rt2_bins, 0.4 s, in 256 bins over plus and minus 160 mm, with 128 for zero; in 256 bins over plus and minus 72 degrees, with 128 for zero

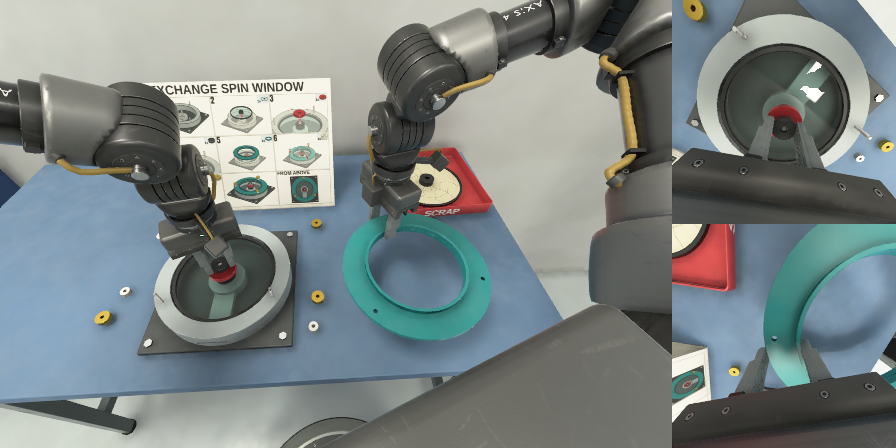R 433 -258 111, 0 0 -100, -100 -9 0, 44. L 486 55 80, -1 1 -100, -8 100 1, 29. Base. Camera 123 -31 526, 62 -26 -74, -39 -92 0

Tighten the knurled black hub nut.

0 128 128 128 128 128 128 175 128 128 128 128 128 43 255 128 128 128
